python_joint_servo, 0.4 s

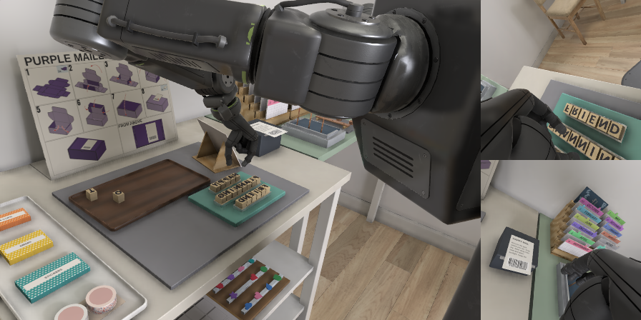R joints 107 43 -107 111 63 -68 76, 553 -135 1050, 0 0 -100, 100 0 0, 81, tips 13 -10 103, 18 89 104, 3 90 105, -11 90 102, -24 88 86. L joints 99 54 -121 114 103 -44 -40, 425 163 919, 1 17 -98, -2 98 17, 14, tips 13 -21 105, 13 -59 106, 5 -37 61, -9 -34 55, -18 -33 49. Torso joints 751. Base. Camera -247 459 1275, 82 -37 -43, -37 -92 9
right.servo_j([1.863, 0.742, -1.876, 1.933, 1.101, -1.180, 1.327])
right.gripper.move(0.081)
right.move_thumb(0.013, -0.010, 0.103)
right.move_index(0.018, 0.089, 0.104)
right.move_middle(0.003, 0.090, 0.105)
right.move_ring(-0.011, 0.090, 0.102)
right.move_little(-0.024, 0.088, 0.086)
left.servo_j([1.730, 0.941, -2.105, 1.993, 1.794, -0.761, -0.689])
left.gripper.move(0.014)
left.move_thumb(0.013, -0.021, 0.105)
left.move_index(0.013, -0.059, 0.106)
left.move_middle(0.005, -0.037, 0.061)
left.move_ring(-0.009, -0.034, 0.055)
left.move_little(-0.018, -0.033, 0.049)
torso.move(0.751)
base.move(0.000, 0.000, 0.000)

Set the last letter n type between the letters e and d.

right.servo_j([1.866, 0.742, -1.874, 1.931, 1.107, -1.182, 1.323])
left.servo_j([1.811, 1.091, -2.157, 2.106, 1.545, -0.550, -0.112])
left.move_index(0.013, -0.058, 0.106)
left.move_middle(0.005, -0.037, 0.062)
torso.move(0.749)
